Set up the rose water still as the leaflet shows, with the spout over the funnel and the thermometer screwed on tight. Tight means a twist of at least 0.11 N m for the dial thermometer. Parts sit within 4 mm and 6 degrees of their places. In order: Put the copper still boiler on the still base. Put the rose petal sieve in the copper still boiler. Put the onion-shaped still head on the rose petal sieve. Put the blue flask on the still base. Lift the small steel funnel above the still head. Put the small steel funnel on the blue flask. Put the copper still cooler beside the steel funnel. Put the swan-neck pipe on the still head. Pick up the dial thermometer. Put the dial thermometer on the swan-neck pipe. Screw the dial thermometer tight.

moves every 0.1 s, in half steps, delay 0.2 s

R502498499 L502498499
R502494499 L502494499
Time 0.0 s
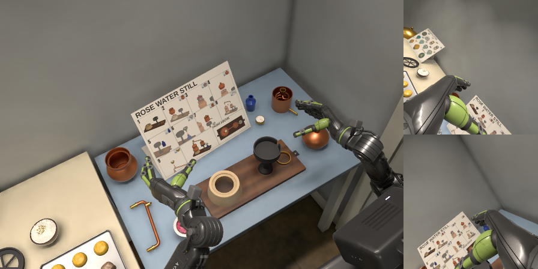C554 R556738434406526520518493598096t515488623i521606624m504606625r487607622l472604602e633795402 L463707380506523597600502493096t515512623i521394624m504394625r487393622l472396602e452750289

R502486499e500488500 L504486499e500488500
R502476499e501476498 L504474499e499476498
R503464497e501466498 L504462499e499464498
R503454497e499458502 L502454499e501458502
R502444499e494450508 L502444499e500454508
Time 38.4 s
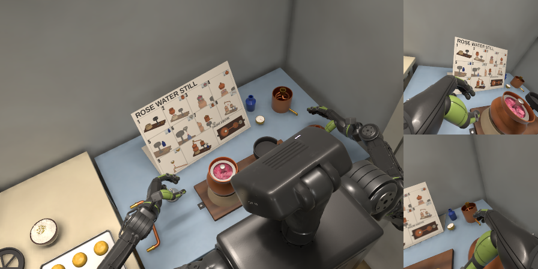C554 R582794466418557509505491599096t515478617i521616618m504616619r487617615l472614595e624760364 L459774398570558541551500414032t515477624i523430625m506430625r490460566l479461559e411728289

R525522494500506494500
R512510497
hold
hold
hold
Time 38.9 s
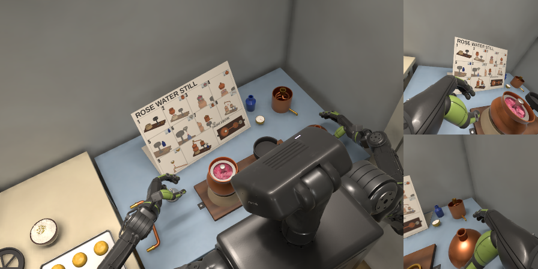C554 R591800466423562516512490599096t515478617i521616618m504616619r487617615l472614595e624761361 L459774398570558541551500414032t515477624i523430625m506430625r490460566l479461559e411728289

hold
hold
R499496496
hold
R499496498
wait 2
R492508500502502499500
R484520503
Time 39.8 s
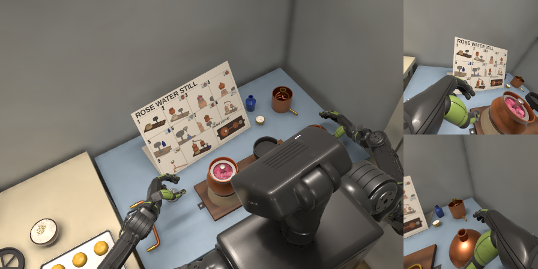C554 R591800466423562515511490599096t515478617i521616618m504616619r487617615l472614595e624761361 L459774398570558541551500414032t515477624i523430625m506430625r490460566l479461559e411728289

R478528502
R476532503
R478530502500502500500
R482522503
R490512501
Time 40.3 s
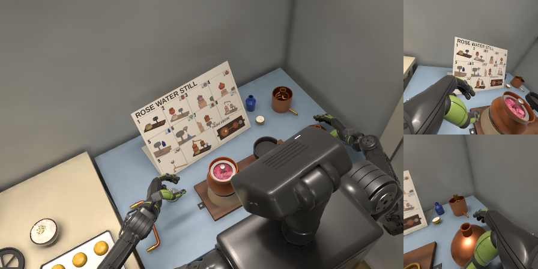C554 R586807467423562517512489599096t515478617i521616618m504616619r487617615l472614595e619764362 L459774398570558541551500414032t515477624i523430625m506430625r490460566l479461559e411728289

hold
hold
Rt500504503i500495503m500495503r500496503l500495504
hold
Ri500495503m500495503r500495503
Rt500502501i500495503m500495503r500495503l500492505
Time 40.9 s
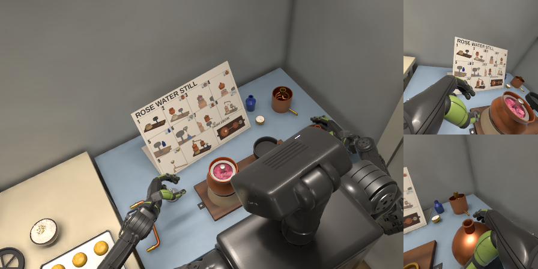C554 R584809467423562517513489599096t515479618i521615619m504615620r487616616l472613596e617765363 L459774398570558541551500414032t515477624i523430625m506430625r490460566l479461559e411728289

Rt500506503i500495503m500496503r500495503
Ri500494503m500495502r500495503
Rt500501500i500494502m500495501r500494501l500499501
Rt500498499i500495502m500494501r500494500
Rt500499499i500501499m500499500r500494500l500499501
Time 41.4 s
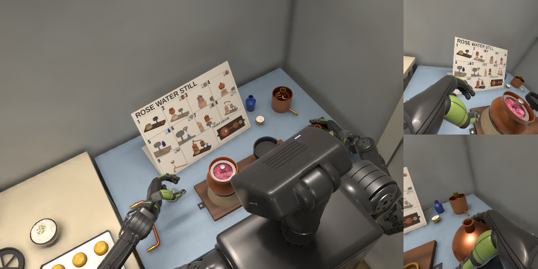C554 R584809467423562517513489599096t515484622i521607624m504607625r488608621l472602603e617765363 L459774398570558541551500414032t515477624i523430625m506430625r490460566l479461559e411728289

Rt500517505i500495502m500496501r500497500l501498501
Rt500533506i500488503m500493501
Rt501543504i499481504m500489501l500499501
R499496498t500538503i499480504m500486501r500492501
R500488500i498479504m501483501r501490502l500499501
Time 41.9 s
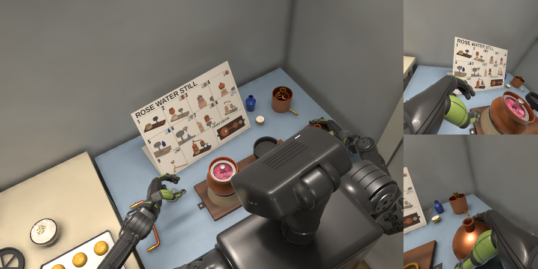C554 R584809467423562517513489599096t516490623i521603625m504605625r487602621l472601604e617765363 L459774398570558541551500414032t515477624i523430625m506430625r490460566l479461559e411728289

R502478499m501482501
R502462499
R501454498
R499458498
R499470498
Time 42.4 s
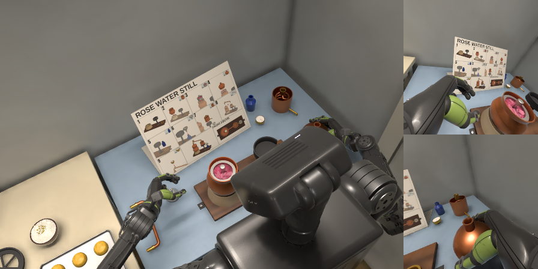C554 R584805467423562517513489599096t516492624i522602626m502606626r486602622l472599605e619764362 L459774399570558541551500414032t515477624i523430625m506430625r490460566l479461559e411728289

R499484498
Rt498536502m503483500r503492501
hold
hold
R491484492502498499500
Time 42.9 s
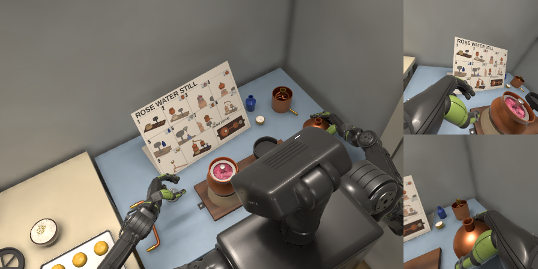C554 R584799467423562517513489599096t515492624i522601626m503605625r486602622l472600605e622762361 L459774398570558541551500414032t515477624i523430625m506430625r490460566l479461559e411728289

R481470487
R468454478500494500500i496482503m502484501r503491501
R456440471501490502500
R446428466501488502500
R439422462500486500500
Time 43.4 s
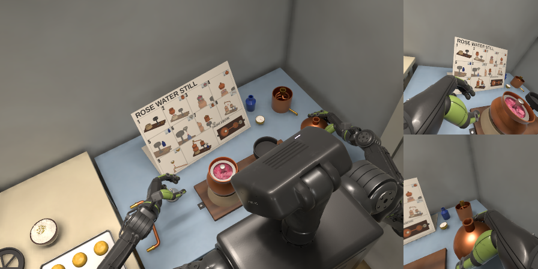C554 R580794465423562516511488599096t514491624i523601626m503605625r486601621l472600605e624761359 L459774398570558541551500414032t515477624i523430625m506430625r490460566l479461559e411728289

R439422462500484500500
R439424462501482502500t501536503i495482503m503484501
R437426463501480502500
R432430460501478502500
R426442455501478502500
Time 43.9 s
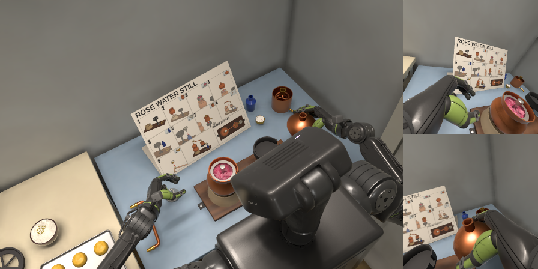C554 R564774455421561505498488599096t514491624i522601626m503605626r486601621l472600605e630756358 L459774398570558541551500414032t515477624i523430625m506430625r490460566l479461559e411728289

R422456448501478502500
R417468445500478500500
R416476444500476500500
R416480444501478502500
R416484444501478502500
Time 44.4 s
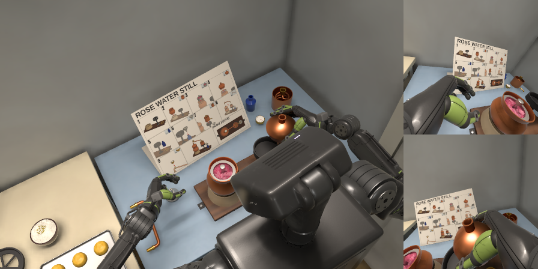C554 R542761442421561489477488597096t514490624i522600626m503604626r486601621l472600605e630755365 L459774398570558541551500414032t515477624i523430625m506430625r490460566l479461559e411728289

R414486444501480502500
R416488444501480502500t502537503r504491501
R414490444501482502500
R417492445500482500500
R422494448500484500500
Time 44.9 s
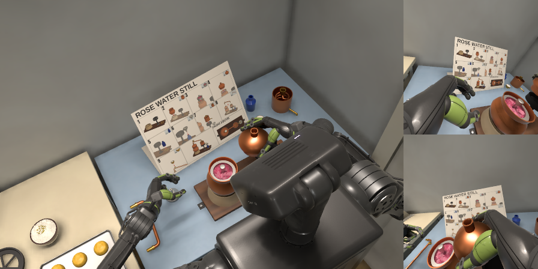C554 R518757426424560473458488590096t514490624i522600626m503604626r486601622l472600605e620760373 L459774398570558541551500414032t515477624i523430625m506430625r490460566l479461559e411728289

R432498454501488502500
R447508462501490502500i495483502
R462514472
R478520483500496500500
R489522493
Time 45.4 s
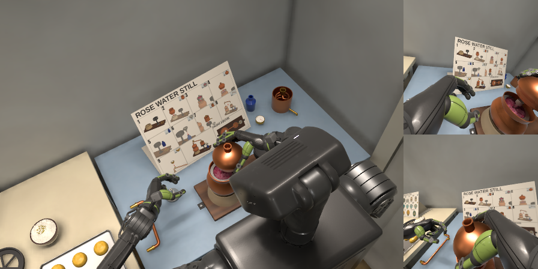C554 R498758413429559463446487583096t515490624i521600626m503604626r486600622l472600605e606766377 L458774398570558541551500414032t515477624i523430625m506430625r490460566l479461559e411728289

R498512499
hold
R504498499
Rt501536503r505491501
hold
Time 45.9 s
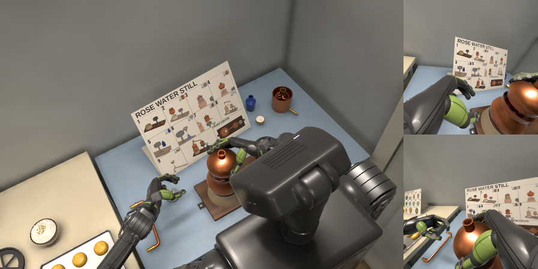C554 R494762411429559462445487582096t515491624i521599626m503604626r486600622l472600605e603768375 L459774398570558541551500414032t515477624i523430625m506430625r490460566l479461559e411728289

hold
R504496499
hold
R504498499
Rt500535503i495484503r505490501
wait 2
R500502500501500502500
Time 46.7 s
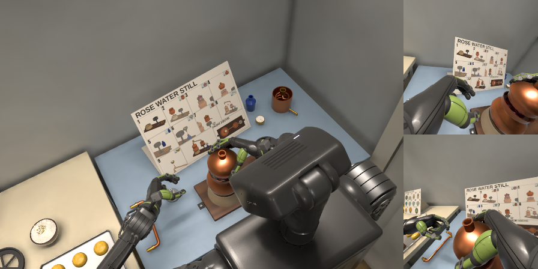C554 R495762411429559462445487582096t515491624i521600626m503604626r486600622l472600605e604768375 L459774398570558541551500414032t515477624i523430625m506430625r490460566l479461559e411728289

R498510501499500504500
R500516500
R502516499
R502516499t499535503e499504490
R502512499
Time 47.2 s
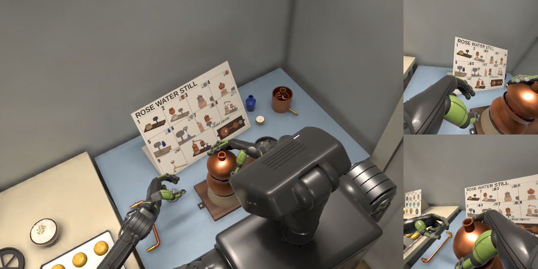C554 R494765411428558461445487583096t515490624i521601626m503604626r486600622l472600605e604768374 L459774398570558541551500414032t515477624i523430625m506430625r490460566l479461559e411728289

R502506499
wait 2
Rt499526504i496487503m502489501r504493501
Rt500509502i499496501m501496500r502498500
Rt500499500i500501500m500501500r500501500l500501500
Rt500498500i500503499m500504499r500504500l500502499
Rt500497499i500507497m500505497r500505500l500504498
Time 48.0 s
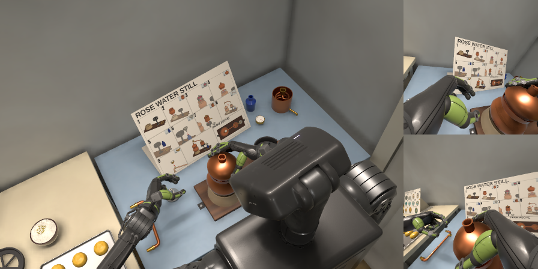C554 R494768411428558461445487583096t514487623i521601626m503604626r486601622l472600605e604769373 L458774398570558541551500414032t515477624i523430625m506430625r490460566l479461559e411728289

Rt500489494i500514493m500512493r501511497l501508495
Rt500488493i500516491m500508496r501512495
R502500499t500493495
Rt502501500i500505497r501504498l499504497
Rt502504502i500498501m501499500l499504497
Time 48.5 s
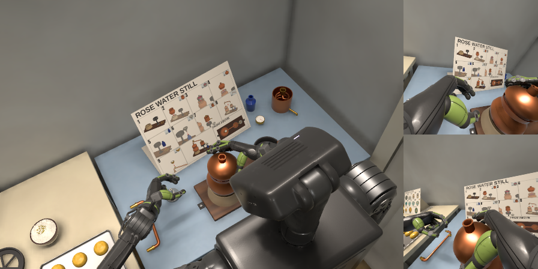C554 R494768411428558461445487583096t515476617i521615620m503615620r487614618l473607600e604769373 L458774398570558541551500414032t515477624i523430625m506430625r490460566l479461559e411728289

Rt499503502
Rt501501500
R504496499t499500500l499504497
R509488502
R514478506
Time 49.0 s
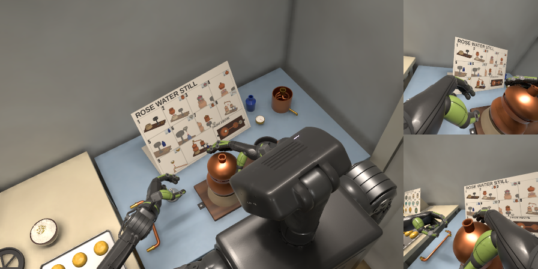C554 R494768411428558461445487583096t516479618i521614619m504614621r488616617l473609599e604769373 L459774398570558541551500414032t515477624i523430625m506430625r490460566l479461559e411728289

R522466510
R527460515
R531466528499504498500
R532476538499508496500
R527486534498510494500
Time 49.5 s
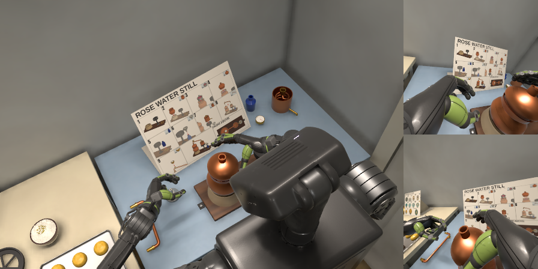C554 R499761415428558462445487583096t515479618i521614619m504614621r488616617l472611597e607766376 L459774398570558541550500414032t515477624i523430625m506430625r490460566l479461559e411728289

R518494524501508496500
R510498512
hold
R502498499
hold
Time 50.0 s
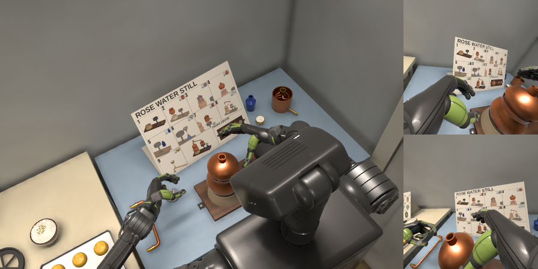C554 R504759422428560466450489586096t515479618i521614619m504614621r488616617l472611597e610764379 L459774398570558541551500414032t515477624i523430625m506430625r490460566l479461559e411728289

hold
Rt500501500i501499501r500498500
Rt500503502i502496502m500498501r499476503l500493504
Rt500507504i502493504m501495503r500444492l502465509
Rt500508504i502493504m502493504r502431462l506435491
Rm502494504r503453451l507438460
Rr502481460l503467455
Rl501493472
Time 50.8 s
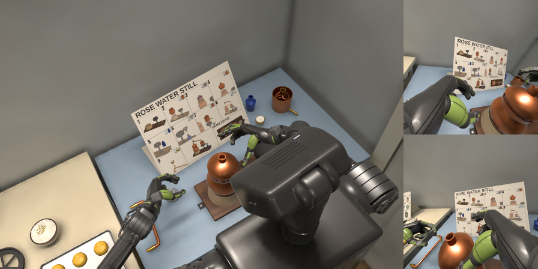C554 R504759422428560466450489586096t515485622i523609623m505610623r488559607l475572607e610764379 L459774398570558541551500414032t515477624i523430625m506430625r490460566l479461559e411728289

Rr500499494l500500491
R502498501t500510501i500495501m500494499l501500496
R508500512499504498500t500517501i500488501m500488499
R515502529498508494500t500516501i500486501m500488500r500500499
R522508552499514490500t500514500i500488500m500487500
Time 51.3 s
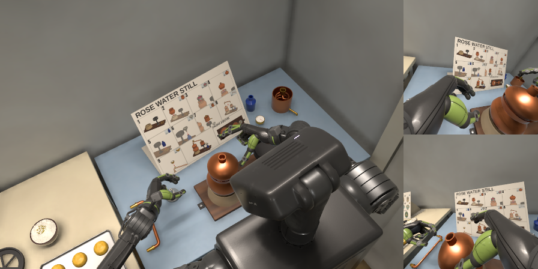C554 R504759422428560466450489586096t515490623i524605625m506605625r490540567l478538561e610764379 L459774398570558541551500414032t515477624i523430625m506430625r490460566l479461559e411728289

R527516571498522486500t500514500i500489500m500487500
R531524585497528484500t500512500i500489500m500488500
R529526591499532482500t500506500i500489500m500488500
R526530594499534477500t500503500i500495500m500495500
R524530593499534477500i500495500m500495500
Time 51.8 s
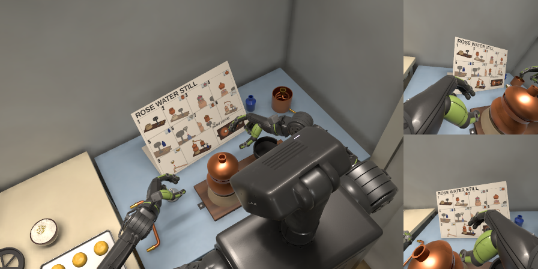C554 R510763438430567476464495593054t515515624i524584626m506584625r490540566l479539559e609762384 L459774398570558541551500414032t515477624i523430625m506430625r490460566l479461559e411728289

R524532593498536478500t500503500i500498500m500499500
R524532595497538476500t501513498i499492499m500493499r500501498l500501498
R524532593499536477500t500504500i500497500m500498500r500501500l500501500
R524532593499536477500t500497500i501500500l500500501
R524532595498534478500i501503500r500500501
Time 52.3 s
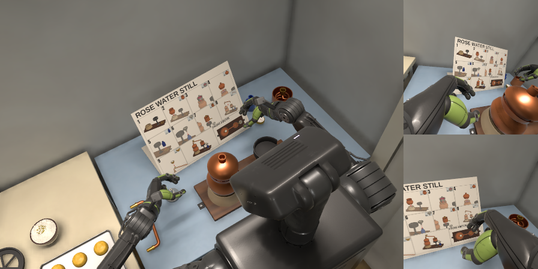C554 R518773465441581496496502600040t515521624i523575625m506576625r490540566l479539559e599761393 L459774398570558541551500414032t515477624i523430625m506430625r490460566l479461559e411728289

R522532596498532480500i500502500
R522532596501530481500m500501500
R522532594501526483500
R520530588500522485500
R517526578501518489500
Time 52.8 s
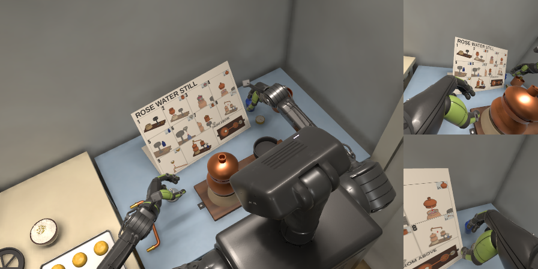C554 R525783493459591509527502596042t515518624i524575625m506575625r490540566l478539560e584756404 L459774398570558541551500414032t515477624i523430625m506430625r490460566l479461559e411728289

R511520557500512494500
R506512534501506496500
R505504515
hold
hold
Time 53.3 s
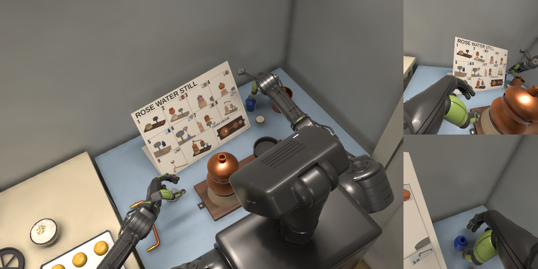C554 R529790511469594513540500592043t515518624i524576625m506576625r490540566l478539560e571745414 L458774398570558541551500414032t515477624i523430625m506430625r490460566l479461559e411728289

hold
R498508499
R494520500502500499500
R492530500
R492534500
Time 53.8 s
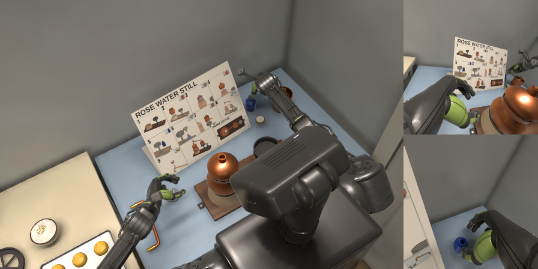C554 R529792512469594514540500592043t515518624i524576625m506576625r490540566l478539560e570745414 L459774398570558541551500414032t515477624i523430625m506430625r490460566l479461559e411728289

R492528500
R496522499
R499510498
hold
hold
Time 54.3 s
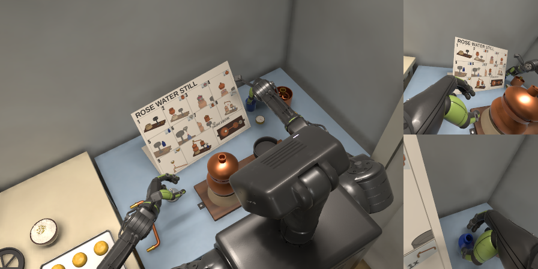C554 R527800513470594514540499592043t515518624i524576625m506576625r490540566l478539560e566743415 L458774398570558541551500414032t515477624i523430625m506430625r490460566l479461559e411728289

Rt500505500i500495500m500495500
hold
Ri500495500
Rt500503500i500495500m500495500
Rt500503500i500495500
Ri500495500m500495500
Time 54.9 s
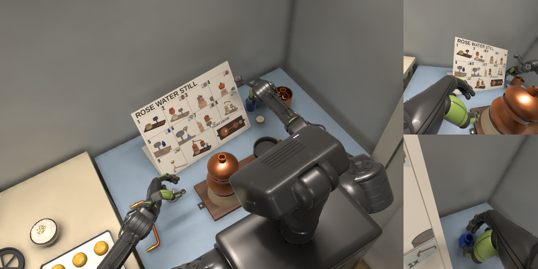C554 R527800513470594514540499592033t515523624i524571625m506571625r490540566l478539560e566743415 L459774398570558541550500414032t515477624i523430625m506430625r490460566l479461559e411728289

Rt500503500i500495500m500495500
Rt500503500i500495500m500495500
Rt500503500i500495500m500495500
Rt500504500i500495500m500495500
Ri500495500m500495500
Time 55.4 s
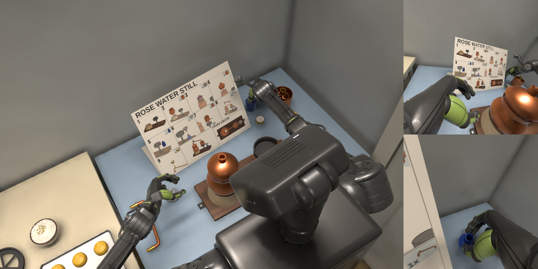C554 R527800513470594514540499592022t515526624i524563625m506564625r490540566l478539560e566743415 L459774398570558541551500414032t515477624i523430625m506430625r490460566l479461559e411728289

Rt500499500i500498500m500499500
Rt500505499i499498499m500498499r500500499l500500499
Rt501512497i499496498m500496498r500500497l501500497
Rt501516496i499494498m500494497
R501488498t501514496i499494498r500500497l501501497
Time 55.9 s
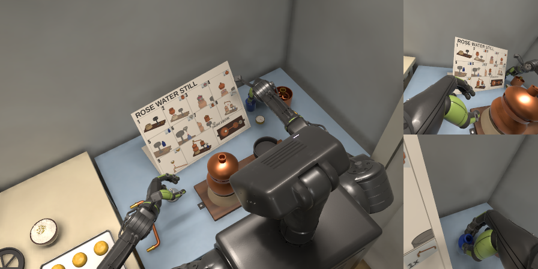C554 R527800513470594515540499592018t515527624i524559626m506560626r490540566l478539560e566743415 L459774398570558541551500414032t515477624i523430625m506430625r490460566l479461559e411728289

R501476498t501514496i499492497m499492497r500500497l501500497
R502462499l501500498
R502456499r500500497l500500498
R502460499i498493498m500493497l500500498
R501470498
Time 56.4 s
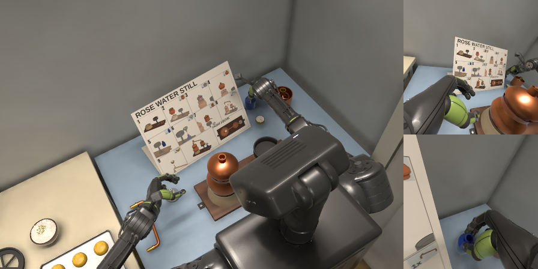C554 R527795513470594514540499592014t515530624i524558625m506559625r490540561l479539555e567744415 L459774398570558541550500414032t515477624i523430625m506430625r490460566l479461559e411728289

R501484498r500501497l500501498
hold
hold
hold
R506492486500498500500r499501499l500501499
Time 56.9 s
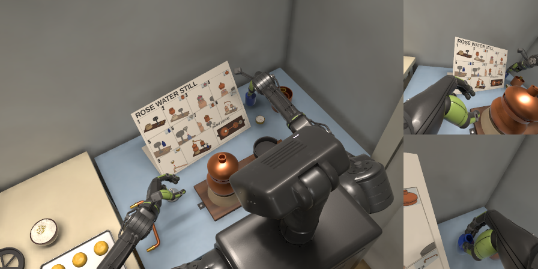C554 R527790513470594514540499592015t515530624i523559626m506559625r490541557l479540552e568744415 L459774398570558541550500414032t515477624i523430625m506430625r490460566l479461559e411728289

R514488471
R524488453500494500500
R531486436500490500500r500502499e567540467
R537486420500486500500
R538488411498482501500
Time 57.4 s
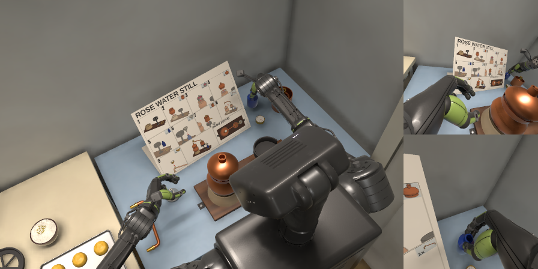C554 R529789507469594514538499593015t515530624i523559626m506559625r490542556l478542551e574749411 L458774398570558541550500414032t515477624i523430625m506430625r490460566l479461559e411728289

R539490407498478499500
R539492407499476498500
R539494407498476499500
R539494407498476499500
R538494409498476499500e586492452
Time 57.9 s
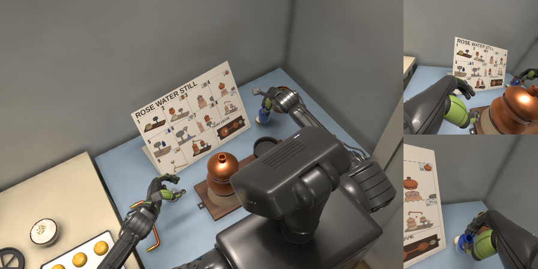C554 R539786483468594509522498598015t515530624i523559626m506559625r490543556l478542551e597759397 L459774398570558541550500414032t515477624i523430625m506430625r490460566l479461559e411728289

R537496408498476499500e587484449
R534500411498478501500e578480447
R531504416498480501500
R525512430499484498500
R519520444499488498500
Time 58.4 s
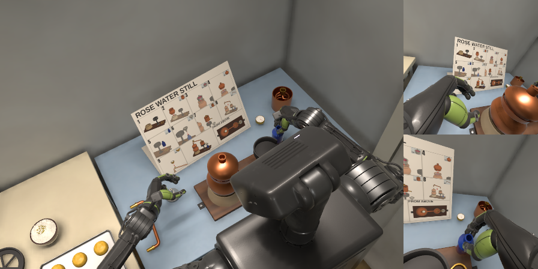C554 R549785458468595501500499600015t515530624i523559626m506559625r490543556l478542551e620756382 L459774398570558541550500414032t515477624i523430625m506430625r490460566l479461559e411728289

R511524466498492501500
R506522486
R503514495500498500500
hold
hold
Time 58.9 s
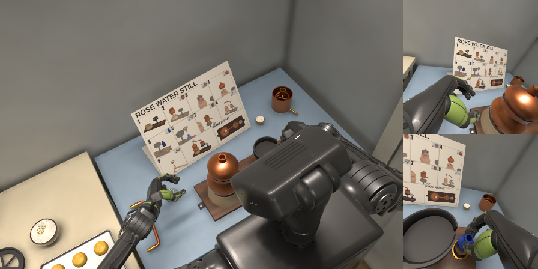C554 R553790446469595497491500600015t515530624i523559626m506559625r490543556l478542551e629754372 L459774398570558541551500414032t515477624i523430625m506430625r490460566l479461559e411728289

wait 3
R499498498
hold
hold
R499496498
hold
hold
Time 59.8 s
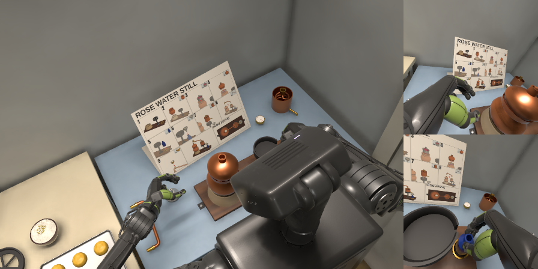C554 R553791445469595497490500600015t515530624i523559626m506559625r490543556l478542551e629754372 L459774398570558541551500414032t515477624i523430625m506430625r490460566l479461559e411728289

R501502498
R501506498
R499508498501500498500
R500508500
R500508500
R501510498
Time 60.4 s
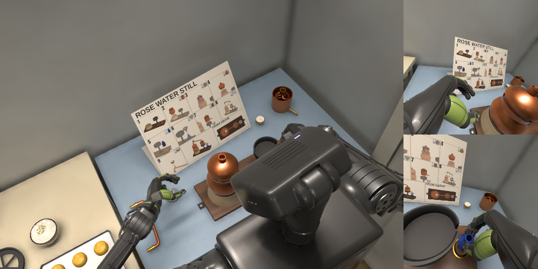C554 R553793445470595498490499600015t515530624i523559626m506559625r490543556l478542551e628755372 L459774398570558541551500414032t515477624i523430625m506430625r490460566l479461559e411728289

R501510498
R501508498
hold
hold
hold
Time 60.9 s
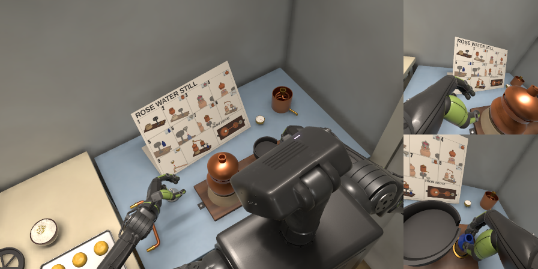C554 R553796446470595498490499600015t515530624i523559626m506559625r490543556l478542551e627756371 L459774398570558541551500414032t515477624i523430625m506430625r490460566l479461559e411728289

Rt500507499i500496499m500496499
Rt500499500i500499500m500499500
Rt500498500i500502500m500502500
Rt500496500i500504500m500504500
Rt500491499i500513499m500513499r500499502l500499501
Rt500490500i500515500m500514500r500496504l501497503
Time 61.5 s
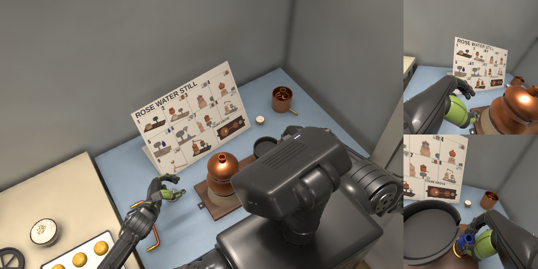C554 R553796445470595498490499600019t515527624i524560626m506561626r490543556l478542551e627756371 L459774398570558541551500414032t515477624i523430625m506430625r490460566l479461559e411728289

Rt500495500i500510500m500510500r500499505l501498505
Rm500503500r500499503
Rr500501505l500500502
Rt500501500l500500502
R502490499t500489500i500511500m500511500 L496504501499500502500
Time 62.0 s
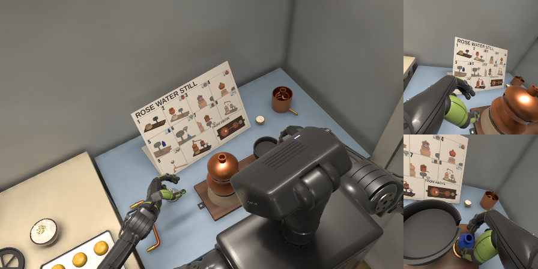C554 R553796445470595498490499600041t515519624i524574626m507575625r490541561l479539555e627756371 L459774398570558541551500414032t515477624i523430625m506430625r490460566l479461559e411728289

R504476499t500482500i500518500m500518500r500500502l500500502 L490514507497498505500
R508466500499500504500i500516500 L481526514495496510500
R511466501497500511500r500499501l501500502 L473540521488494516500
R510472499498500521500r500499501 L468548524484492524500
R510484499496500530500 L468550524483492528500e504510541
